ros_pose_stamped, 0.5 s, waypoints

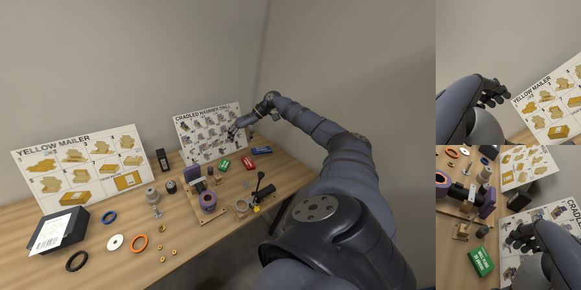R 482 -508 1062, 6 5 -100, 55 83 7, 71, tips 15 4 124, 21 90 126, 4 90 125, -13 90 122, -28 92 108. L 542 206 1347, 37 -8 -93, -91 19 -38, 73, tips 15 -3 125, 21 -91 126, 4 -90 126, -12 -91 122, -27 -89 109. Base. Head -40 38. Camera 116 -56 1473, 60 -51 -62, -64 -77 0
right_pose: {position: {x: 0.4825, y: -0.5077, z: 1.0617}, orientation: {x: 0.291, y: 0.956, z: 0.031, w: 0.024}}
right_gripper: {position: 0.0708}
right_thumb: {thumb_x: 0.0149, thumb_y: 0.0041, thumb_z: 0.1244}
right_index: {index_x: 0.0215, index_y: 0.0900, index_z: 0.1257}
right_middle: {middle_x: 0.0039, middle_y: 0.0899, middle_z: 0.1252}
right_ring: {ring_x: -0.0126, ring_y: 0.0900, ring_z: 0.1220}
right_little: {little_x: -0.0279, little_y: 0.0920, little_z: 0.1083}
left_pose: {position: {x: 0.5420, y: 0.2058, z: 1.3470}, orientation: {x: -0.619, y: 0.761, z: -0.150, w: 0.121}}
left_gripper: {position: 0.0726}
left_thumb: {thumb_x: 0.0148, thumb_y: -0.0029, thumb_z: 0.1245}
left_index: {index_x: 0.0210, index_y: -0.0907, index_z: 0.1255}
left_middle: {middle_x: 0.0039, middle_y: -0.0904, middle_z: 0.1256}
left_ring: {ring_x: -0.0124, ring_y: -0.0908, ring_z: 0.1217}
left_little: {little_x: -0.0268, little_y: -0.0890, little_z: 0.1092}
base: {forward: 0.0000, left: 0.0000, turn_left: 0.000}
head: {pan: -0.698, tilt: 0.662}

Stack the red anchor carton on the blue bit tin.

right_pose: {position: {x: 0.4683, y: -0.5761, z: 0.9880}, orientation: {x: 0.206, y: 0.979, z: 0.000, w: 0.000}}
right_gripper: {position: 0.0699}
right_thumb: {thumb_x: 0.0150, thumb_y: 0.0045, thumb_z: 0.1244}
right_index: {index_x: 0.0215, index_y: 0.0890, index_z: 0.1257}
right_middle: {middle_x: 0.0039, middle_y: 0.0902, middle_z: 0.1253}
right_ring: {ring_x: -0.0126, ring_y: 0.0906, ring_z: 0.1220}
right_little: {little_x: -0.0272, little_y: 0.0928, little_z: 0.1076}
left_pose: {position: {x: 0.5423, y: 0.2060, z: 1.3470}, orientation: {x: -0.619, y: 0.761, z: -0.150, w: 0.121}}
left_gripper: {position: 0.0730}
left_thumb: {thumb_x: 0.0148, thumb_y: -0.0026, thumb_z: 0.1245}
left_index: {index_x: 0.0210, index_y: -0.0901, index_z: 0.1255}
left_middle: {middle_x: 0.0039, middle_y: -0.0906, middle_z: 0.1256}
left_ring: {ring_x: -0.0124, ring_y: -0.0906, ring_z: 0.1217}
left_little: {little_x: -0.0275, little_y: -0.0925, little_z: 0.1078}
